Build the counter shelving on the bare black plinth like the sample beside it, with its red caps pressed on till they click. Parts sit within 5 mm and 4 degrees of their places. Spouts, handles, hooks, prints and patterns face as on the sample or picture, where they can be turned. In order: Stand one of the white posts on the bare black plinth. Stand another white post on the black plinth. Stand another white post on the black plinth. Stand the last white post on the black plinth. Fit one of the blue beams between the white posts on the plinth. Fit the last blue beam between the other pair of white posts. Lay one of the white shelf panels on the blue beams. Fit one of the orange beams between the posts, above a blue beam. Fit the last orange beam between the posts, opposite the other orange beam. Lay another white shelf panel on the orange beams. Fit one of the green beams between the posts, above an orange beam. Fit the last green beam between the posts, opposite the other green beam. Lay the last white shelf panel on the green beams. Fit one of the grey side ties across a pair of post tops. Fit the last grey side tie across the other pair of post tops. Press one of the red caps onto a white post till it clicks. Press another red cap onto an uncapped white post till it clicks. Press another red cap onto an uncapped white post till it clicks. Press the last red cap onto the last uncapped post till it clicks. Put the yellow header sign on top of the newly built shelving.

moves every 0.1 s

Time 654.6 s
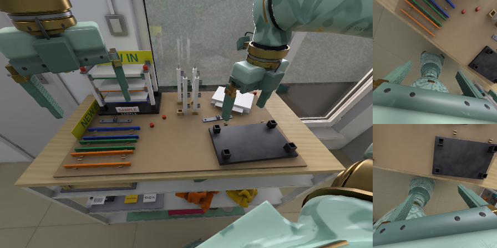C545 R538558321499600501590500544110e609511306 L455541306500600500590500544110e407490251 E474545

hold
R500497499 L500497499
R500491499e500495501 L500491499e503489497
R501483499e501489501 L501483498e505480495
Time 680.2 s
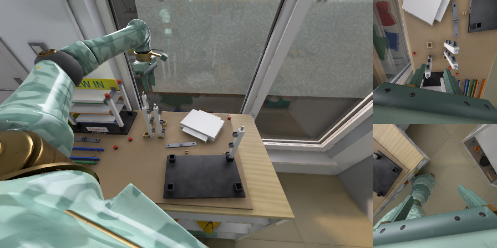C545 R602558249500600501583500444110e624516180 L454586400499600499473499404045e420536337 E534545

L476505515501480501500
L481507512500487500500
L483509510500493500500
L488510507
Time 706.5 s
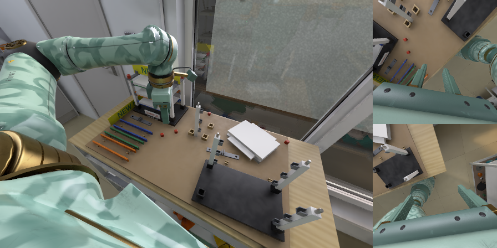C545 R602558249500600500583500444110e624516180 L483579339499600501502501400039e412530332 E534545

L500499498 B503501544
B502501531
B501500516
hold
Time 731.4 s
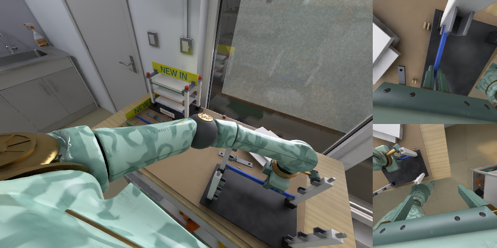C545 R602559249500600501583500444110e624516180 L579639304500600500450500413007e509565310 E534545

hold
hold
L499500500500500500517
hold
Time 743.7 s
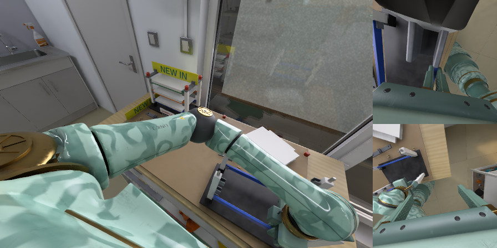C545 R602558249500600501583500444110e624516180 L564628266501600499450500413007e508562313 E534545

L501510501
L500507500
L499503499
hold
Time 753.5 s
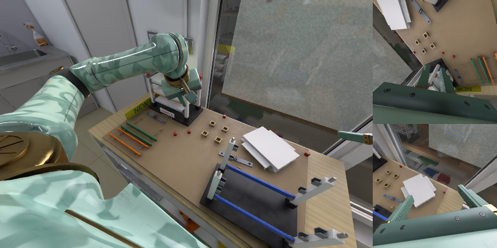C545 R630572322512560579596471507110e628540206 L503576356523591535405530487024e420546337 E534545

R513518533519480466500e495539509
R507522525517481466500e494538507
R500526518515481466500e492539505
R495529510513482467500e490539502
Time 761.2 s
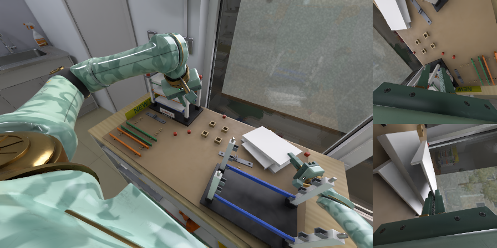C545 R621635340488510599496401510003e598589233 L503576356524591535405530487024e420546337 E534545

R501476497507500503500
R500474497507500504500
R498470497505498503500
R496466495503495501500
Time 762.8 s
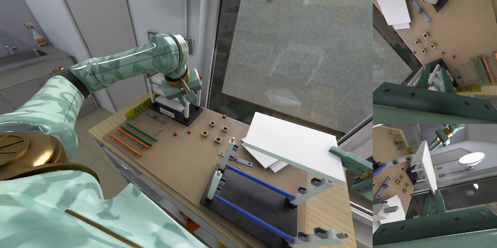C545 R594574302436499577501400499004e626557191 L503576356524591535405530487024e420546337 E534545

R472501456501498501500
R474506459
R480511469
R488513480e497497487
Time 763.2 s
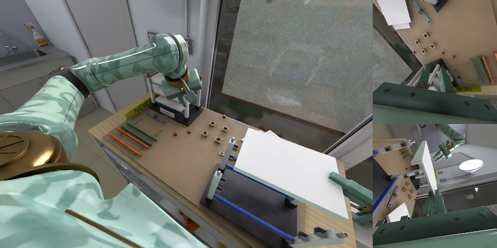C545 R584578286435499576501400499004e624555176 L503576356524591535405530487024e420546337 E534545

R493514489
R497512496
R499510498
R500507499
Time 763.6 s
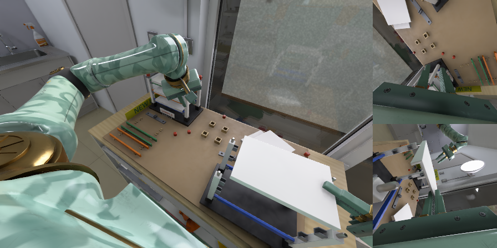C545 R583583284435499576501400499004e624556175 L503576356524591535405530487024e420546337 E534545

hold
hold
hold
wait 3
R499506501
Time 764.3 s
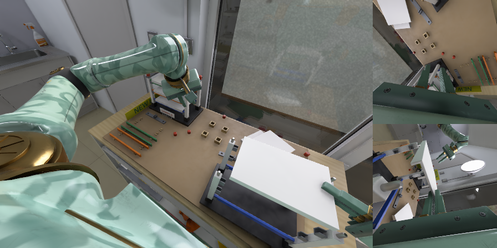C545 R583584284435499576501400499004e624556175 L503576356524591535405530487024e420546337 E534545

R499513501501501501500
R500517500
R500519500
R499520500500500501500
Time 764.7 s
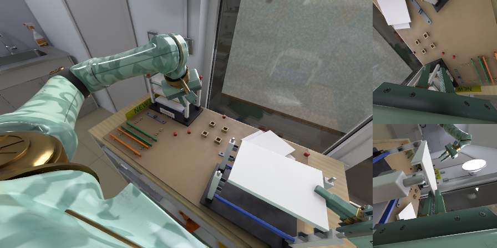C545 R584591285436498577501400498004e623560177 L503576356524591535405530487024e420546337 E534545

R499521500
R500518500
R500514500
R500510500
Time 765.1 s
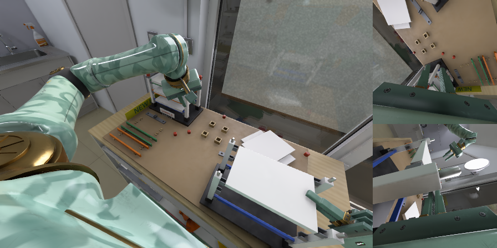C545 R584599285436498577502400498004e622565179 L503576356524591535405530487024e420546337 E534545

R500507500
R499503500
hold
hold
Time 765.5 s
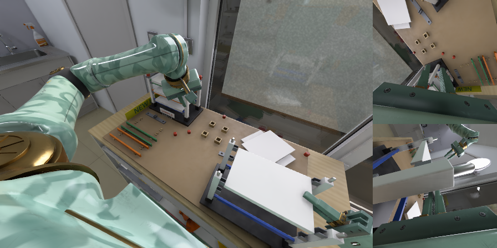C545 R584601285436498577502400499004e622566180 L503576356524591535405530487024e420546337 E534545

hold
R500507499
R500515499
R499522500
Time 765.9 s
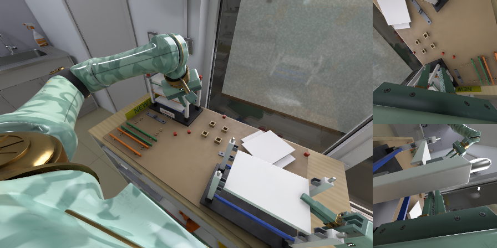C545 R584606285436498577502400498004e621568181 L503576356524591535405530487024e420546337 E534545

R499526500
R500528500
R500528500
R499527500e495513510
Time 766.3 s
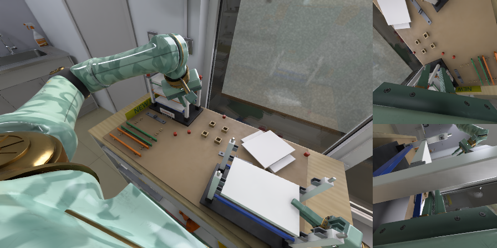C545 R584617285436497577502400498004e619575185 L503576356524591535405530487024e420546337 E534545

R499524499
R500520500
R500515500
R499510500
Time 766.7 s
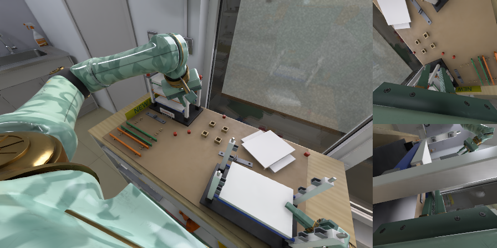C545 R584626285436497577502400498004e617580188 L503576356524591535405530487024e420546337 E534545

R500508499
R499506499
R499504500
R500502500
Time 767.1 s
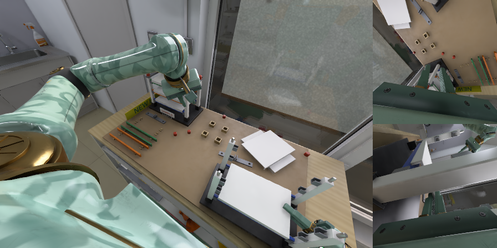C545 R584630285436498577502400498004e616581190 L503576356524591535405530487024e420546337 E534545

hold
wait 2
R500500500
R500501500
R499502500
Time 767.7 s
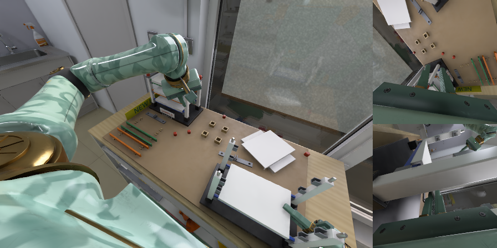C545 R584630285436498577502400499004e615582190 L503576356524591535405530487024e420546337 E534545

R499502500
hold
hold
R500500499500500500512 L495505506499500500500
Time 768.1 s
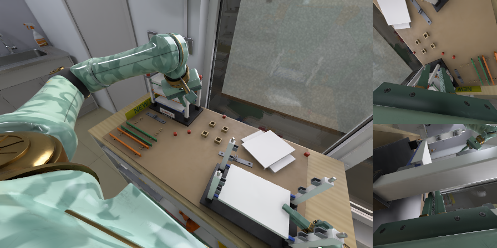C545 R584631285437498577502400499004e615582190 L503576356524591535405530487024e420546337 E534545

R501500498 L489511513498499499500
R505499493 L481518521495495497500
R511499486 L475523528492492496500
R517499480 L472527530490491496500
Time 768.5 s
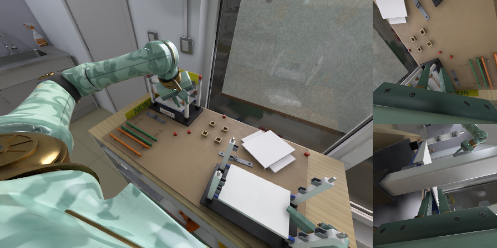C545 R586631282437498577502400499016e616581188 L495584365524592530407531479024e413549333 E534545

R521498476499500500500 L469530530489490496490
R523494475494503499500 L466530528489489496500
R525488476488505499500 L464531525489489497500
R526480479483507499500 L462531520488489497500
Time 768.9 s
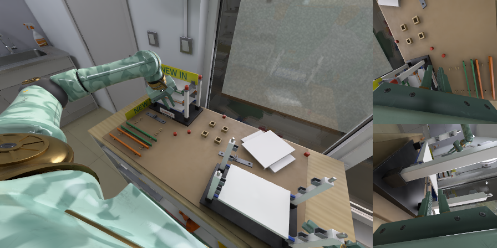C545 R596628272440506580501400508016e619573179 L480598377526595518414531459014e405550328 E534545

R526474482481509498500 L461532517489489498500
R524469485481510498500 L459532513489489498500
R522467487481510498500 L457532509489489499500
R520465491481510498500 L456532504489490499500
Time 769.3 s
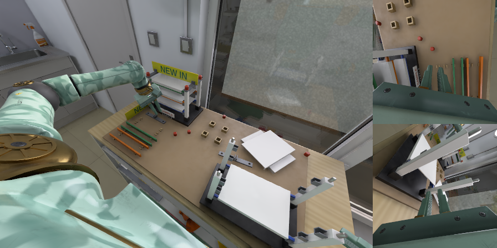C545 R607616265452532582501407537016e621552165 L462612383527596505423524441014e401551325 E534545

R517464494482511499500 L457531500489490499500
R515464497484512499500 L458529496489489500500
R514464499484512499500 L459528492489490501500
R512463500484513499500 L459528488489490501500
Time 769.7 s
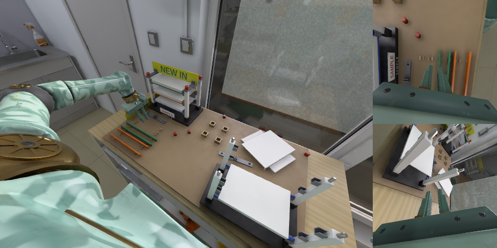C545 R613600263467554578507419559016e618540156 L443625381527596493434513426014e399552322 E534545

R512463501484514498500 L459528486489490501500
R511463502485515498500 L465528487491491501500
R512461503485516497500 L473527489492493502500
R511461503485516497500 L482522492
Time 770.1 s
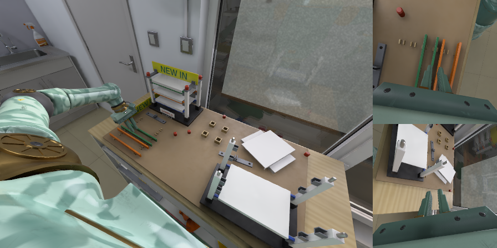C545 R618583264485572568518434573016e617536155 L428638375528594482444501417014e399555321 E534545

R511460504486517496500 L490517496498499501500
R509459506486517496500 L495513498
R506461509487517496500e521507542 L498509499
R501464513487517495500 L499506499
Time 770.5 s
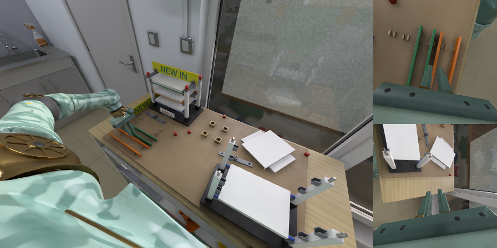C545 R622566266506584553535448578016e623539167 L425644374527594481445499417014e400558322 E534545

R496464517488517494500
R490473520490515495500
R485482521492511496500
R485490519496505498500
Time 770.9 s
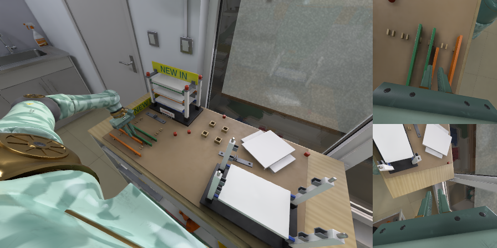C545 R618553273522590537548457576016e629535191 L425645374527594481445499417014e400558321 E534545

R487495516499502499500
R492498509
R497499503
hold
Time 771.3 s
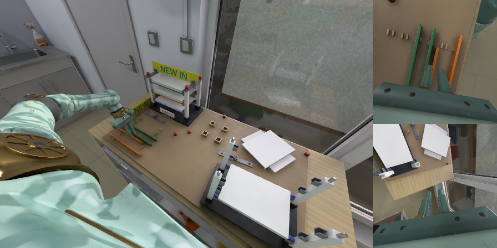C545 R615552278524590536550457575016e629533198 L425644374527594481445499417014e400558321 E534545

hold
hold
L500500500
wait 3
L498494501502500502500
L496489503504500505503
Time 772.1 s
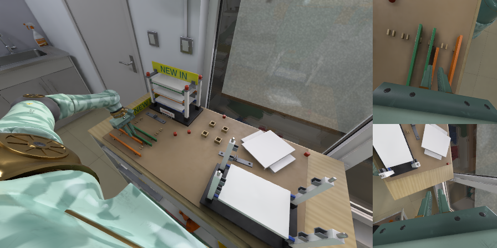C545 R615552278523590536549457575016e629533198 L425644374527594481445499417014e399557321 E534545

L489486507506500510500
L483488510508499513500
L484500509509499514500
L489512506509500513500
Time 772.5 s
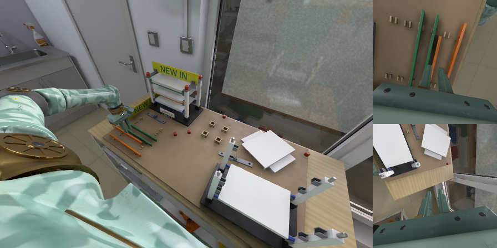C545 R615552278523590536549457575016e629533198 L419640378509599493446499416017e396552320 E534545

L495515504507500510500
L498512502504500506500
hold
L500502499
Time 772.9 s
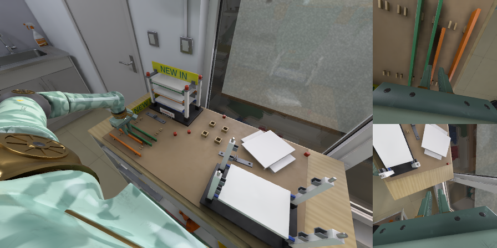C545 R615552278523590536549457576016e629533198 L417645379499600500446499416017e397554320 E534545

hold
hold
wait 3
L499507500
L499514500
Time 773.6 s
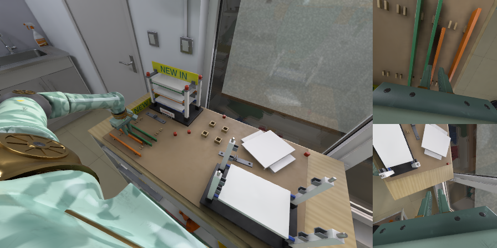C545 R615552278523590536549457575016e629533198 L417646379499600500446499416017e397555320 E534545

L500517500500501500500
L501516500
L500514500
L500511499
